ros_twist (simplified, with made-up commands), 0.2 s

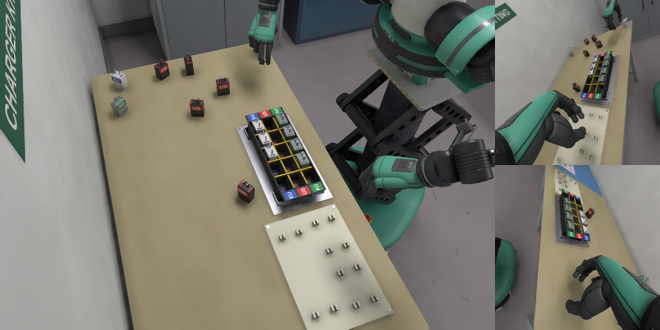R 373 -242 907, -8 -9 -99, 62 77 -12, 44, tips 15 17 125, 24 77 125, 6 76 125, -10 40 66, -21 39 59. L 401 371 1005, 3 -4 -100, -62 78 -5, 13, tips 15 -33 124, 24 -61 126, 6 -61 125, -10 -41 66, -22 -39 60. Base. Camera 857 701 1751, -24 -54 -80, -92 40 0

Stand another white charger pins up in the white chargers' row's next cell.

right_twist: {linear: {x: -0.043, y: -0.227, z: -0.016}, angular: {x: -0.08, y: 0.02, z: 0.64}}
right_gripper: {position: 0.044}
right_thumb: {thumb_x: 0.000, thumb_y: 0.000, thumb_z: 0.000}
right_index: {index_x: 0.000, index_y: 0.000, index_z: 0.000}
right_middle: {middle_x: 0.000, middle_y: 0.000, middle_z: 0.000}
right_ring: {ring_x: 0.000, ring_y: 0.000, ring_z: 0.000}
right_little: {little_x: 0.000, little_y: 0.000, little_z: 0.000}
left_twist: {linear: {x: 0.000, y: 0.000, z: 0.000}, angular: {x: 0.00, y: 0.00, z: 0.00}}
left_gripper: {position: 0.014}
left_thumb: {thumb_x: 0.000, thumb_y: 0.000, thumb_z: 0.000}
left_index: {index_x: 0.000, index_y: 0.000, index_z: 0.000}
left_middle: {middle_x: 0.000, middle_y: 0.000, middle_z: 0.000}
left_ring: {ring_x: 0.000, ring_y: 0.000, ring_z: 0.000}
left_little: {little_x: 0.000, little_y: 0.000, little_z: 0.000}
cmd_vel: {linear: {x: 0.000, y: 0.000}, angular: {z: 0.00}}
